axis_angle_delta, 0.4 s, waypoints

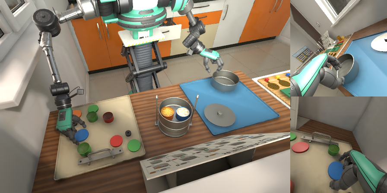R 517 -499 19, 14 26 -96, 91 -42 2, 50, tips 15 3 124, 15 91 125, 6 43 74, -10 40 66, -21 39 59. L 428 279 91, 24 24 -94, -67 -66 -34, 29, tips 15 -25 125, 23 -69 126, 7 -69 125, -10 -40 66, -22 -39 59. Base. Camera 987 -325 624, -68 22 -70, 35 94 -5

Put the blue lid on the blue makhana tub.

right position: 0.1 -0.1 0.1; rotation: -0.56 -0.76 -0.33 0.2; gripper: 3.8; thumb: 0.0 0.9 0.0; index: 0.0 -0.9 0.0; middle: 0.0 0.0 0.0; ring: 0.0 0.0 0.0; little: 0.1 0.0 -0.1
left position: 0.0 0.0 0.0; gripper: 2.9; thumb: 0.0 0.0 0.0; index: 0.0 0.0 0.0; middle: 0.0 0.0 0.0; ring: 0.0 0.0 0.0; little: 0.1 0.0 -0.1
base: 0.0 0.0 0.0
